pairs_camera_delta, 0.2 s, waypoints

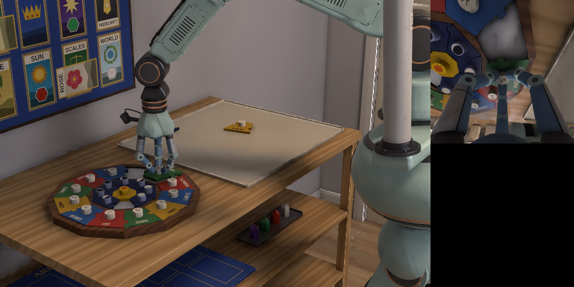R -142 58 1627, 1 93 37, 86 -20 47, 16, tips 0 -14 146, 14 8 147, -15 9 146. Base. Camera 707, -1 -93 -37

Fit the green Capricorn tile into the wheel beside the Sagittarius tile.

position x=+0 y=+6 z=+2 rotation rx=+0.0 ry=+0.0 rz=+0.0 grip=-14 thumb thumb_x=+0 thumb_y=+12 thumb_z=-6 index index_x=-16 index_y=-10 index_z=-10 middle middle_x=+17 middle_y=-10 middle_z=-10 | base forward=+0 left=+0 turn_left=+0.0
